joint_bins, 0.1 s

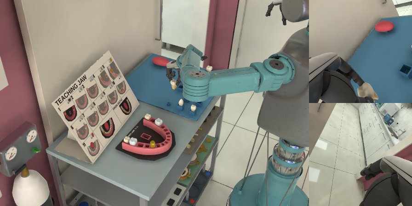R joints 67 74 -28 137 73 -103 61, 400 -330 272, 0 0 -100, 98 -20 0, 96, tips 15 -12 123, 21 106 124, 4 106 125. L joints 109 71 -109 121 56 -61 64, 494 311 130, 0 -1 -100, -100 -4 0, 14, tips 15 -27 125, 15 -68 126, 7 -45 66. Torso joints 305. Base. Camera -481 1337 1133, 57 -53 -63, -68 -74 1

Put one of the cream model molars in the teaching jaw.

128 128 128 128 128 128 128 255 128 128 128 128 128 128 128 128 128 129 145 129 125 145 139 90 0 128 128 128 128 128 128 128 128 128 128 128 128 128
